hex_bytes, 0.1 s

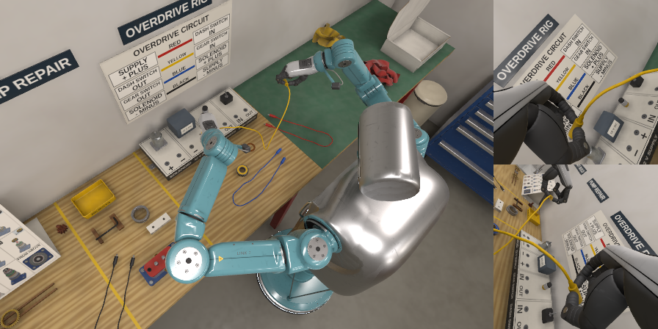R 195 786 758, -28 94 21, -96 -27 -11, 2, tips 18 34 106, 19 57 108, 6 45 63. L -72 811 551, -20 94 28, 29 33 -90, 2, tips 17 -34 106, 18 -58 108, 6 -45 63. Base. Camera 1141, 7 88 48, 100 -8 0

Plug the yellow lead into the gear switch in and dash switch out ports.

800800800800800800FFE800800800800800800800800800800800800800800800FFF8008008008008008008008008007FA803802
